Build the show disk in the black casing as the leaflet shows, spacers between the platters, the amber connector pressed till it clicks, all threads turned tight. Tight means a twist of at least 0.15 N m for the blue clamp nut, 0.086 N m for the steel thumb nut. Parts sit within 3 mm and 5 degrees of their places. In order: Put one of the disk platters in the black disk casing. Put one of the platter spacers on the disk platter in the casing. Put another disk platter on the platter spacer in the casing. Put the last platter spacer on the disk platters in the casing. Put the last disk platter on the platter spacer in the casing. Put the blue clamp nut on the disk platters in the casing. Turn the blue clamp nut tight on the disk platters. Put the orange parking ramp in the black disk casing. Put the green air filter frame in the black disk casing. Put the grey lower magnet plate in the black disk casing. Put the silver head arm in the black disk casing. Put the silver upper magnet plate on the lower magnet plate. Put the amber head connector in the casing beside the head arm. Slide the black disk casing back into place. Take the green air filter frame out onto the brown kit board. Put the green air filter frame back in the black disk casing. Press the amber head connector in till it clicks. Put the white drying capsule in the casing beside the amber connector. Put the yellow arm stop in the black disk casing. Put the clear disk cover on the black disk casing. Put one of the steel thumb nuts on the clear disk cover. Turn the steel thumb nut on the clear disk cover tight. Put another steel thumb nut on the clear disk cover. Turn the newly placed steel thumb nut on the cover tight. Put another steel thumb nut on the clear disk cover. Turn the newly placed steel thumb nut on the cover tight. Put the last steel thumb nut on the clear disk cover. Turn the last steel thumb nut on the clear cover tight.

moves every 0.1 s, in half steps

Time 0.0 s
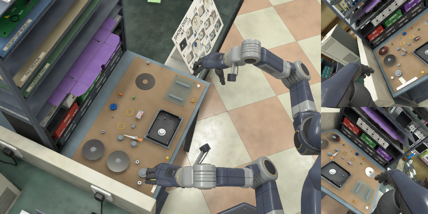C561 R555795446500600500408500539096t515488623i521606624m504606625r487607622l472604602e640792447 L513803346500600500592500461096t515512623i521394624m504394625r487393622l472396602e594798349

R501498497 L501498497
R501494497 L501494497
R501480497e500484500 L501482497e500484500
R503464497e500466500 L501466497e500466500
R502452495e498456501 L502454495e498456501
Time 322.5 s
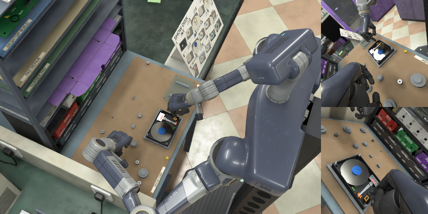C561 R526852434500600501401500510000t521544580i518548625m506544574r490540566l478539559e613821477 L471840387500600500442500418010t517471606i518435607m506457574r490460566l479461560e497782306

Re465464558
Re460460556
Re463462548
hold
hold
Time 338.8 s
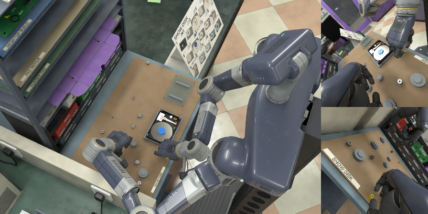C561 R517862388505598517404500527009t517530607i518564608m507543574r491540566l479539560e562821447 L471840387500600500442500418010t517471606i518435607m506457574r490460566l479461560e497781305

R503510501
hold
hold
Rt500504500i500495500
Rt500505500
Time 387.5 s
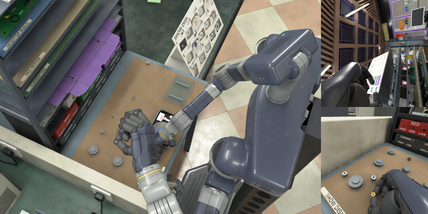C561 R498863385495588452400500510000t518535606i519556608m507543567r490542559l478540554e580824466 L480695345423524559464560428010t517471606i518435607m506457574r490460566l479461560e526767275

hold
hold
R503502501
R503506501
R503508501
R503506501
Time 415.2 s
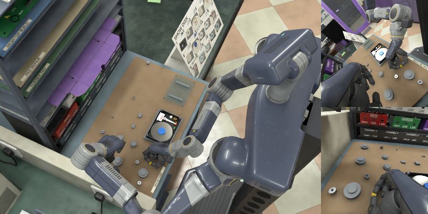C561 R499865382467587463426500567000t518536605i519556607m507544567r490540560l479539554e572825452 L466826376500600500442500419010t517471606i518435607m506457574r490460566l479461560e500784303

R503494501m500500497l500501499
R504492500t500501500i499498500m500500499r500502499l500501500
Rm500500501r500501500
Rm500500502r500501501l500500501
Rt500502499i500498499m500500502
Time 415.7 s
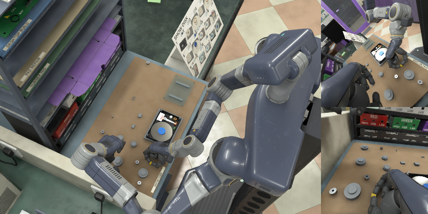C561 R499864382467587463426500567000t518536606i519556608m507544566r490541559l478541553e572825452 L466826376500600500442500419010t517471606i518435607m506457574r490460566l479461560e500784303

hold
R500496500
R500486500
R503478501504496500500
R501480502516488501500
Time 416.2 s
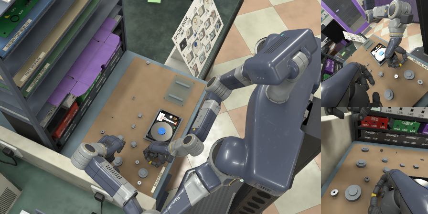C561 R499862382467587464425499566000t517536606i519555608m507544567r490542560l478540554e571825452 L466826376500600500442500419010t517471606i518435607m506457574r490460566l479461560e500784303

R499488503527480501500
R499494503533476500500
R499496503534474502500e465480505
R501498502534474502500
R500496504536474501500
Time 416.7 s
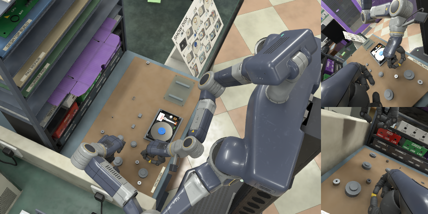C561 R498860383472595485413481545000t517536606i519555608m507544567r490542560l478540554e563820453 L466826376500600500442500419010t517471606i518435607m506457574r490460566l479461560e500784303

R501496502535474499500
R501496502533474500500
R501498502534474502500
R501498502536474501500e471476500
R501498502535474499500
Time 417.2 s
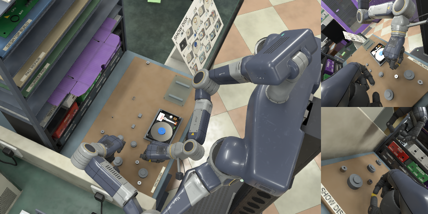C561 R497860384472595510405471513000t517536606i519555608m507544567r490542560l478540554e556815452 L466826376500600500442500419010t517471606i518435607m506457574r490460566l479461560e500784303

R500498504533474500500
R502498504534474502500
R502498504534474502500
R503498501535474499500e474476497
R502498504535474499500
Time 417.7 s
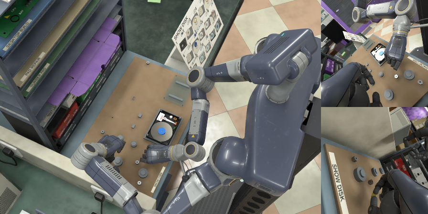C561 R497859386466588533406472479000t517536606i519555608m507544567r490542560l478540554e550809452 L466826376500600500442500419010t517471606i518435607m506457574r490460566l479461560e500784303

R502498504534474502500
R503500503534474502500
R503500503533474500500
R502500504533474500500
R503500505536474501500e478474495
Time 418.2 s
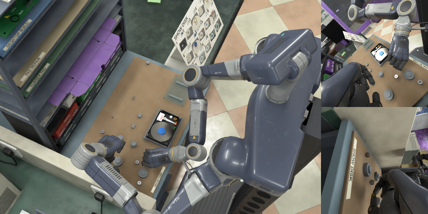C561 R496859387453572552417485446000t517536606i519555608m507544567r490542560l478540554e545804451 L466826376500600500442500419010t517471606i518435607m506457574r490460566l479461560e500784303

R503500505536474501500
R503500505531476501500
R503502503529478500500
R503510503518486501500
R503516503509494500500
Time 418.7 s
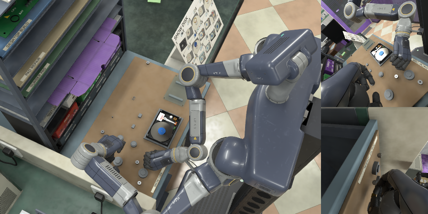C561 R496860389443558558429500430000t517536606i519555608m507544567r490542560l478540554e541799450 L466826376500600500442500419010t517471606i518435607m506457574r490460566l479461560e500784303

R503512501
hold
hold
hold
R503502501
R503506501
